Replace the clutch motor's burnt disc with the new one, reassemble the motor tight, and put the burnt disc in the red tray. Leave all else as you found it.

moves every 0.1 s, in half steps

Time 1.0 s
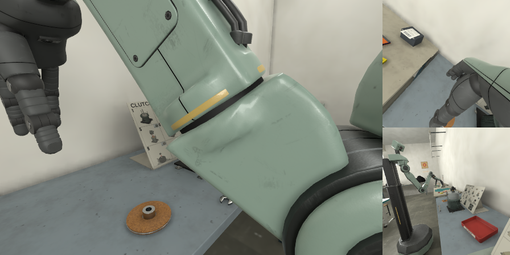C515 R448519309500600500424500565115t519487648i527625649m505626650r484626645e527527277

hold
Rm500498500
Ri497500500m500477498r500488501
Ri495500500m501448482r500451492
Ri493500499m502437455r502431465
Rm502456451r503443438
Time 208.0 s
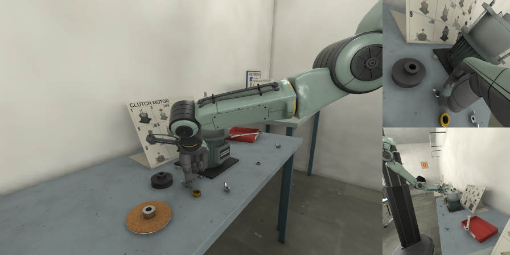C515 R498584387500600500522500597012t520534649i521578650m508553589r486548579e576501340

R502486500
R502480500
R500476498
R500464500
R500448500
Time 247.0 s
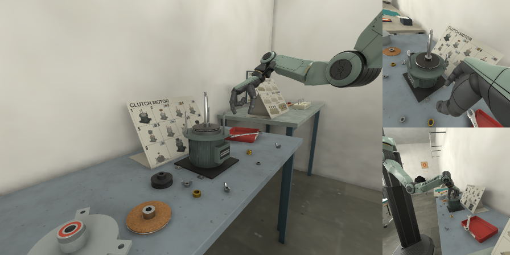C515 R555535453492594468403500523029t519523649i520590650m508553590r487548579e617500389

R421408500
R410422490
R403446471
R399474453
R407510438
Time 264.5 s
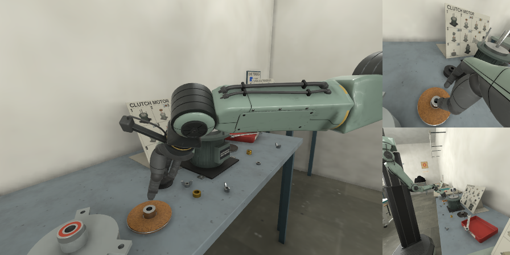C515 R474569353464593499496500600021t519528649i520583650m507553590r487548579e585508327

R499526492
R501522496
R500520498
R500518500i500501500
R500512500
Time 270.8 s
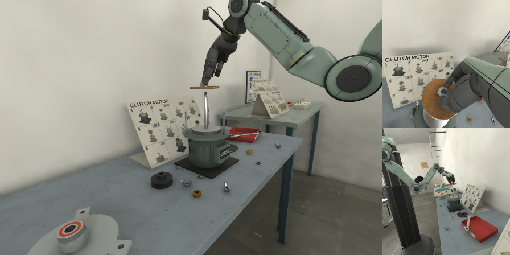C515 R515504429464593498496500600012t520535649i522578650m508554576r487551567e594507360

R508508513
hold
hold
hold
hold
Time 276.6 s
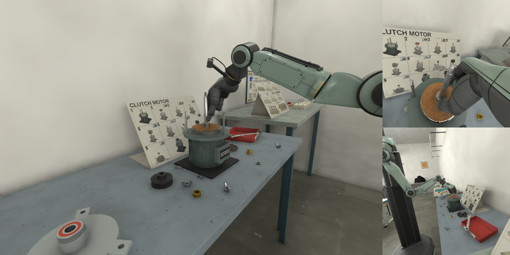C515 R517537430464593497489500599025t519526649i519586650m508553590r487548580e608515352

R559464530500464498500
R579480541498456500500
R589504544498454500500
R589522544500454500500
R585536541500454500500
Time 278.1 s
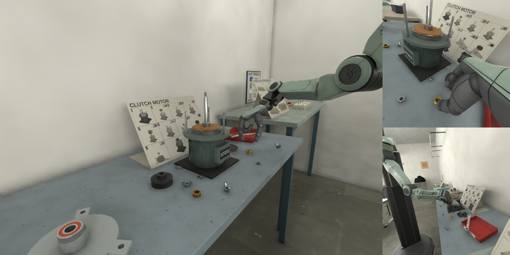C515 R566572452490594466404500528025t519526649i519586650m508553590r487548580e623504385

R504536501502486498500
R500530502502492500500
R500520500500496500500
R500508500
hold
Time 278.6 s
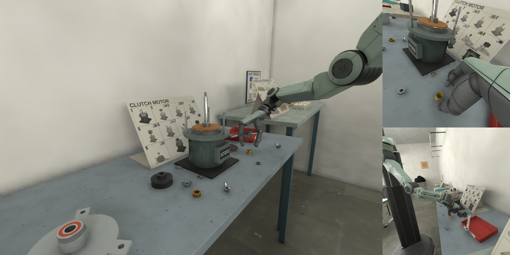C515 R567577453492594466403500522025t519526649i519586650m508553590r487548580e622500390

hold
R500502498t500501500i500499500
R499512492
R498522488
R497524490
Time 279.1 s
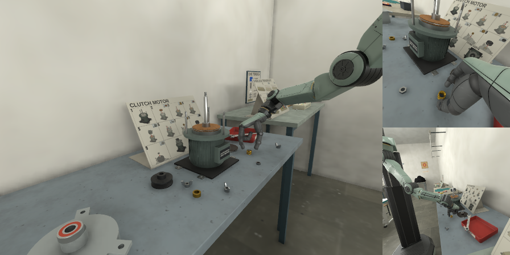C515 R566581451492594466403500522023t520527649i519586650m508553590r487548580e622500389

R499522494
R500518498
R500514500
hold
hold
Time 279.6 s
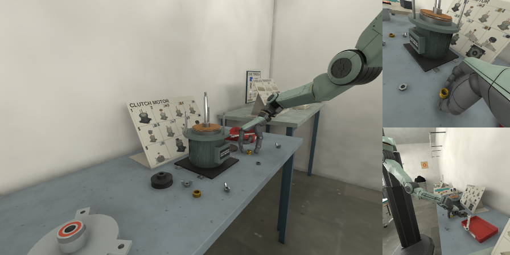C515 R566584450492594466403500522023t520527649i519586650m508553590r487548580e621499391

hold
R500500500
Rt500502500i501496500
Rt500505500i501493500
Rt500505500i501493500
Rt500505500i501493500
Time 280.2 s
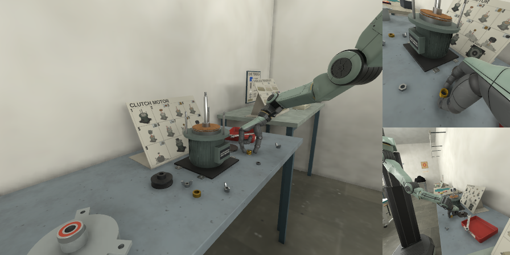C515 R566584450492594466403500522016t520531649i521580651m508553590r487548580e621499391

Rt500504500i501493500
Rt500504500i501493500
Rt499504500i500493500
Rt500502499i500496499
Rt501506498i501493497m500500498r500500498
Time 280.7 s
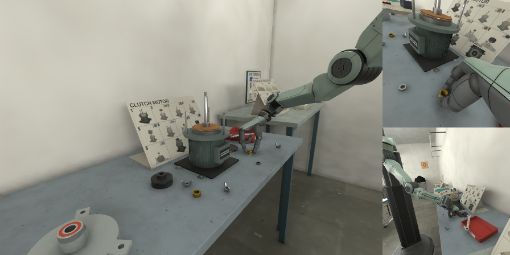C515 R566584450492594466403500522010t519534649i521573651m508553590r487548580e621499391

Rt501511497i502490496m500499496r500500496
hold
Rt501511497m500500496r500500496
Rm500500496r500500497
R500492500m500500496r500500497
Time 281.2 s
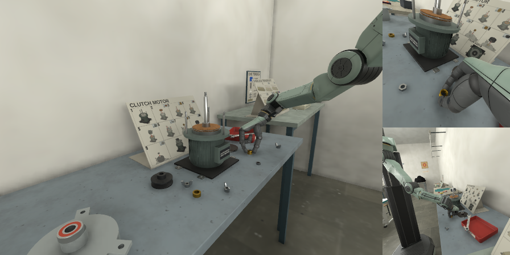C515 R566584450492594466403500522008t520535648i522572650m508552583r487549574e621499391

R500484500i501490497m500500496r500501497
R500478500
R498470498m500500496r500501497
R493452495
R485434494m500501497r500501497
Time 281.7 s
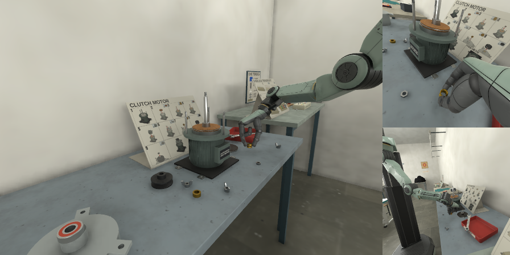C515 R565574450492594467403500523008t520535648i521572650m508553578r487550569e622503387

R475416491
R465402487
R460398483m500501499r500501499
R456398482
R454398482
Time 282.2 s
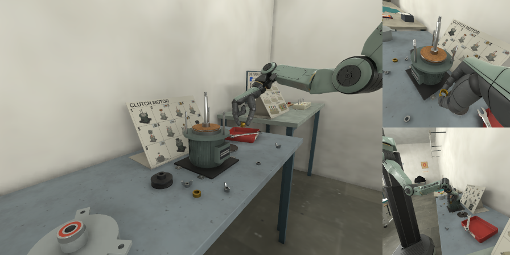C515 R555547446492594467403500523009t520535648i521572650m509554576r487551567e619505382

R452400482
R448404481
R444406479
R440408478
R437412476
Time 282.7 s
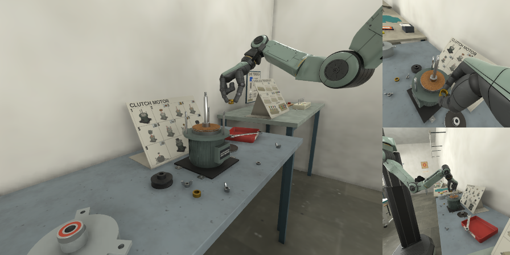C515 R541523441492594467403500523009t520535648i521572650m509555576r487551567e611501385

R429418473
R425428470
R427446472
R433466473
R446486479
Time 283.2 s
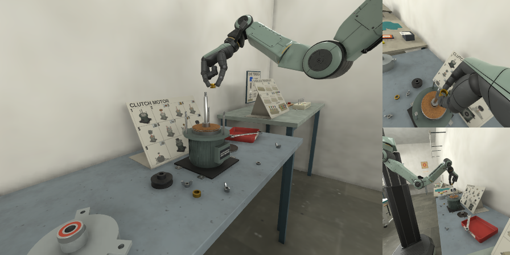C515 R520506432493594466402500522009t520535648i521572650m509555576r487551567e598494387

R462498485
R475506491
R483510494
hold
hold
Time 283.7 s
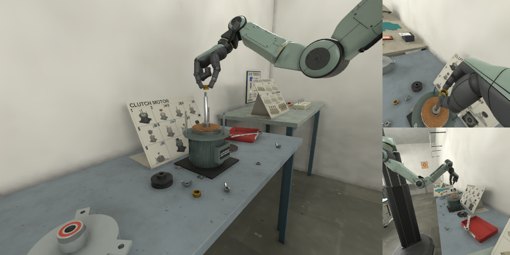C515 R514507431492594466403500522009t520535648i521572650m509555576r487551567e595493386

hold
hold
R498502500
R494506499
R496512499
R498516500
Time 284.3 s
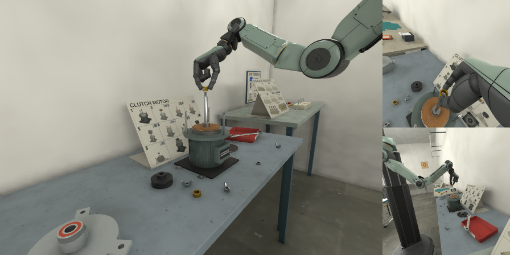C515 R514509430492594466403500522009t520535648i521572650m509555576r487551567e595493385

R500518500
R502518500
R502518500
R500514500
R500512500502500500500
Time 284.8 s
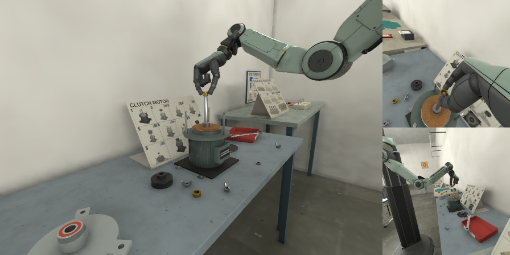C515 R514514431492594466403500522009t520535648i521572650m509555576r487551567e596495384

R500510500
hold
hold
hold
R500512498t500510498
R500528498
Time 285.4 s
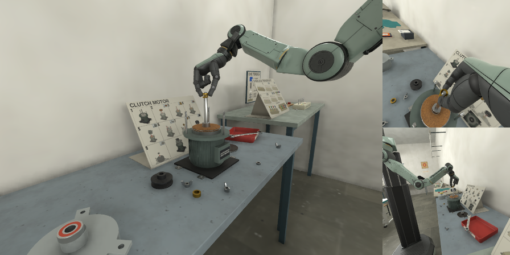C515 R514516431492594467403500522009t520535648i521572650m509555576r487551567e596496383

R500540500
R500548500
R502558500
R502562500
R500556500
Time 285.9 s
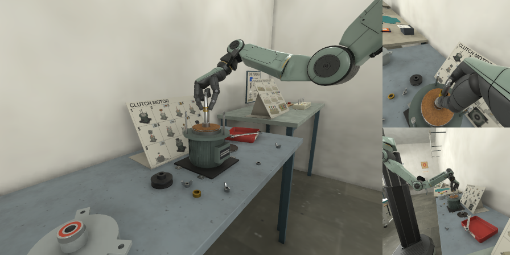C515 R514530431492594467402500522009t520535649i521572650m509555576r487551567e599499381

R500546500
R500532500
R500522500
R500516500
R502512498
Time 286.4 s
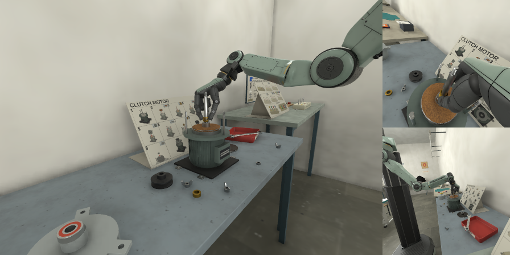C515 R514539431492594467403500522009t520535649i521572650m509555576r487551567e599500379

R502506498
hold
hold
R500500500t500505499i501495499
Rt501500500i500499500
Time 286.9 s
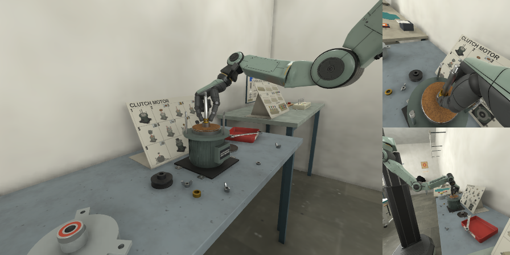C515 R514540430492594467403500522010t520535649i521573650m509555576r487551567e600500379

Rt500499500i500501500
hold
Rt500499500i500501500
Rt500499500
R500500500t500495500i499505500m500500501r500500501
Rt500492500i499510500m500501504r500498506
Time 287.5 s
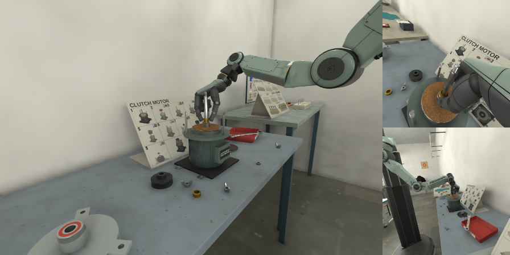C515 R514540430492594467403500522015t520532649i521576650m509555576r487551567e600500379

Rt500490500i499512500m500498508r500497508
Rt500490500i499512500m499498509r500497508
Rt500493500i499509500m499499507r500499506
Rt500497500m500500505r500500504
hold
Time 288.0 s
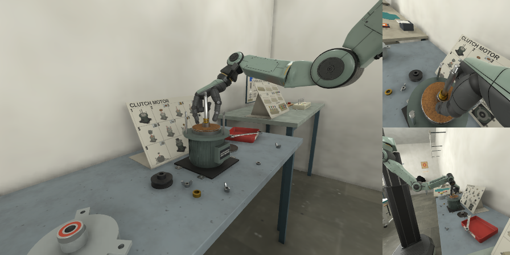C515 R514540430492594467403500522034t520519649i519592650m508553587r487548578e600500379

Rm500500502r500500501
Rr500500501
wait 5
R500492500
R500478500
R502464502
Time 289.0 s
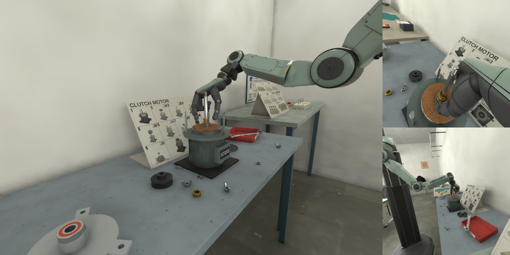C515 R514538431492594467403500522035t520519649i519593650m508553589r487548580e600500379

R507456509
R508434513
R506406513
R493398489
R472412450
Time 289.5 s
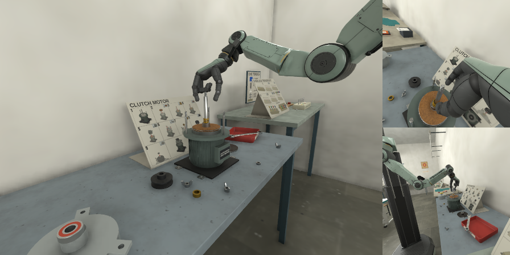C515 R514517432492594467403499523035t520519649i519593650m508553589r487548580e597496383

R457448414
R447486392
R444518386
R446532388498500500500
R448540390
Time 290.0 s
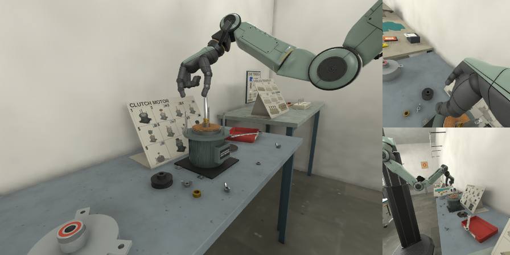C515 R501514404493594467403500523035t520519649i519593650m508553589r487548580e592502370

R450544391
R450546391
R449548393
R449550395
R449552395
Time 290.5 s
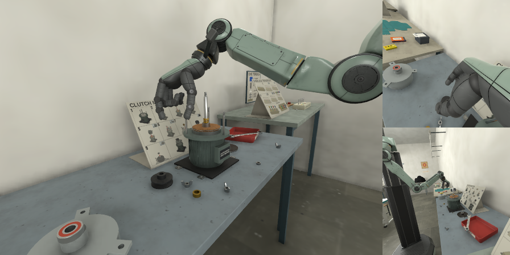C515 R486528374493594467403501523035t520519649i519593650m508553589r487548580e591507353

R447550396
R445552398
R440550400
R436550401
R434548403
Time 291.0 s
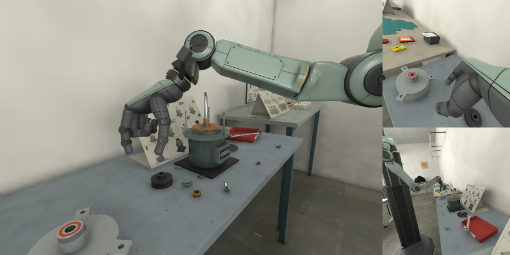C515 R470542346493594467403501522035t520519649i519593650m508553589r487548580e586507342

R430544404
R429538410
R434530419
R448520433
R464510451
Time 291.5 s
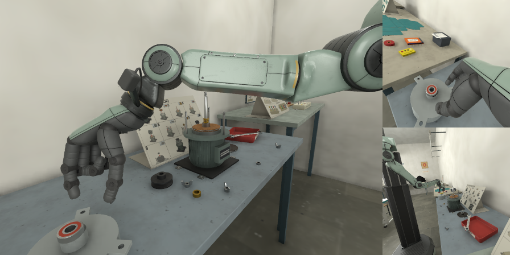C515 R452552322493594467402501522035t520519649i519593650m508553589r487548580e572499333

R476508469
R486512484
R495512493
R498506498
hold
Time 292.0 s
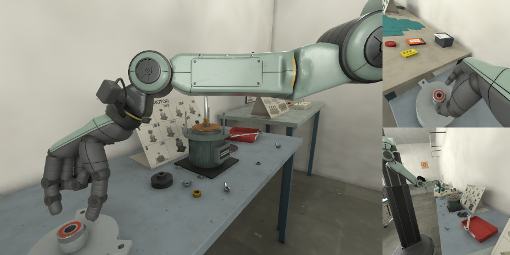C515 R448555317493594467403500523035t520519649i519593650m508553589r487548580e569496331

hold
hold
R499514492
R496526483
R498526488
R499520496
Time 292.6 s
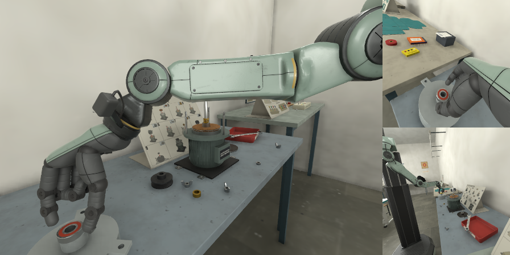C515 R448558315493594467403500522035t520519649i519593650m508553589r487548580e568495330

R500518498
R500514500
hold
hold
R502500500
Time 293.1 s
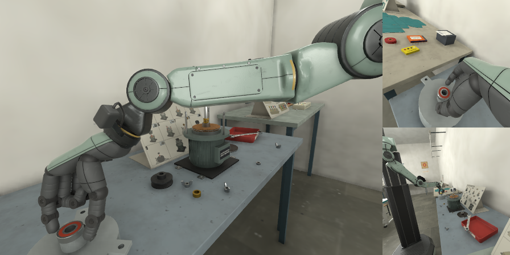C515 R448562315492594467403500523035t520519649i519593650m508553589r487548580e567494330

hold
Rt500502500i500496500
Rt500505500i500493500
Rt500505500
Rt500505500i501493500
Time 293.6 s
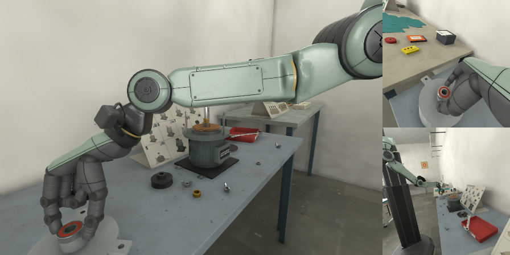C515 R448562315492594467403500523027t520524649i520587651m508553589r487548580e567494330

Rt500504500i501493500
Rt500504500i501493500
Rt500504500i500498500
Rt500505500i500499499
Rt500505500
Rt500502499i500493499
